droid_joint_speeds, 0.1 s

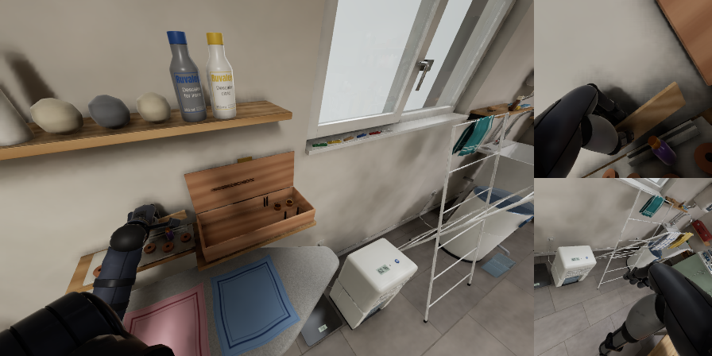R joints 42 89 20 99 93 -115 10, 335 -511 1442, 0 0 -100, 100 0 0, 96, tips 15 -12 123, 21 106 124, 4 106 125, -13 107 122, -28 104 102. L joints -18 20 45 125 5 -63 25, 361 602 1075, 28 34 -89, -57 -69 -45, 3, tips 15 -35 124, 21 -53 126, 4 -53 124, -13 -50 122, -27 -57 109. Torso joints 851. Base. Head 26 34. Camera 130 39 1581, 74 36 -56, 44 -90 0

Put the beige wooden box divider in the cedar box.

[-0.01, 0.01, -0.01, 0.00, 0.01, 0.02, 0.00, 0.00, 0.000, 0.000, 0.000, 0.000, 0.000, 0.000, 0.000, 0.000, 0.000, 0.000, 0.000, 0.000, 0.000, 0.000, 0.000, 0.08, 0.16, 0.05, 0.15, 0.14, -0.40, 0.00, 1.00, 0.000, 0.000, 0.000, 0.000, 0.000, 0.000, 0.000, 0.000, 0.000, 0.000, 0.000, 0.000, 0.000, 0.000, 0.000, 0.000, 0.000, 0.000, 0.00, 0.00, 0.00]
